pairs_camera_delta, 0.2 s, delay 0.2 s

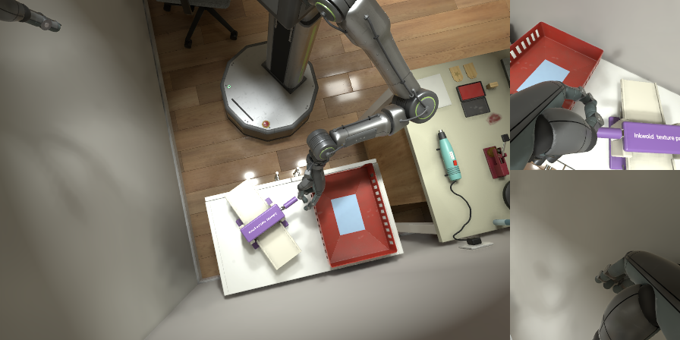R -389 -197 564, 1 15 99, -73 68 -10, 114, tips 18 -13 147, 25 124 148, 5 125 149, -15 125 145, -33 123 122. L 139 80 1221, -64 34 69, -71 -62 -35, 0, tips 39 -92 113, 34 -131 145, 6 -48 76, -11 -45 70, -26 -45 65. Camera 1415, -1 -16 -99

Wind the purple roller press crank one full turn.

R: position x=+0 y=+0 z=+0 | L: position x=-20 y=-1 z=+24 thumb thumb_x=+0 thumb_y=+0 thumb_z=+0 index index_x=+0 index_y=+0 index_z=-1 middle middle_x=+0 middle_y=+0 middle_z=+1 ring ring_x=+0 ring_y=+0 ring_z=+0 little little_x=+0 little_y=+0 little_z=+0
